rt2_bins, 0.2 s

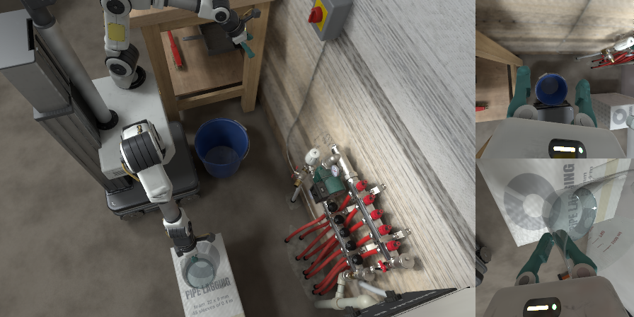R 117 -560 520, 6 -36 -93, 14 -92 37, 4. L 523 54 825, 54 -15 -83, -26 -97 0, 72. Camera 174 -757 1705, 17 40 -90, 95 -31 4

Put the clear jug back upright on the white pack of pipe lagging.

0 128 128 113 128 126 128 255 128 128 128 128 128 128 0
